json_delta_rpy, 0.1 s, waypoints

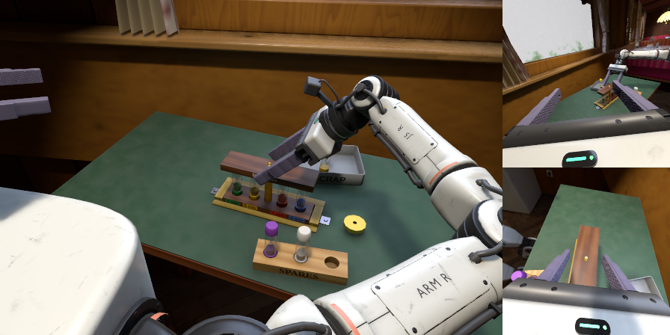R 553 -197 115, 12 68 -72, 98 -17 0, 80. L 423 177 313, 65 -75 -13, -75 -66 2, 128. Base. Camera -40 -273 563, 78 15 -60, 19 -98 0

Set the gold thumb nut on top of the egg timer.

{"right": {"position": {"x": -0.1, "y": -0.1, "z": 0.2}, "rotation": {"roll": -0.2, "pitch": -0.2, "yaw": -0.3}}, "left": {"position": {"x": -0.6, "y": 0.8, "z": -0.4}}, "base": {"forward": -0.1, "left": 0.0, "turn_left": 0.0}}
